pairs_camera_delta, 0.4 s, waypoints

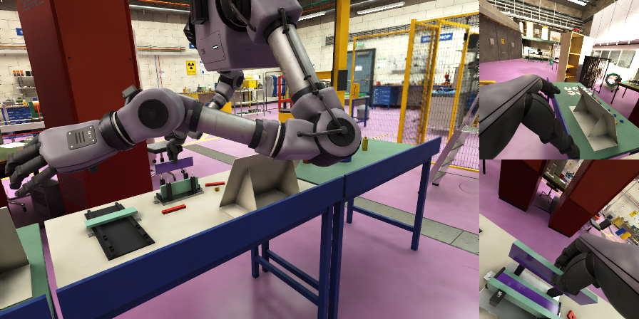R -326 8 1409, 3 96 29, -61 -21 76, 6, tips 15 36 123, 21 57 125, 5 56 125, -12 42 56, -28 40 51. L -323 15 504, -58 54 61, 73 2 68, 96, tips 15 12 123, 26 -105 124, 5 -106 125, -16 -106 122, -40 -102 103. Base. Camera 569, -4 -96 -28

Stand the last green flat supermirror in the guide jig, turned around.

R: position x=+0 y=+49 z=+17 rotation rx=-0.3 ry=-1.2 rz=-0.2 grip=-6 thumb thumb_x=+5 thumb_y=+33 thumb_z=-16 index index_x=-1 index_y=-17 index_z=-8 middle middle_x=+0 middle_y=-16 middle_z=-9 ring ring_x=+0 ring_y=+0 ring_z=+0 little little_x=+0 little_y=+0 little_z=+1 | L: position x=+0 y=+0 z=+0 thumb thumb_x=+0 thumb_y=+0 thumb_z=+0 index index_x=+0 index_y=+0 index_z=+0 middle middle_x=+0 middle_y=+0 middle_z=+0 little little_x=+0 little_y=+0 little_z=+0
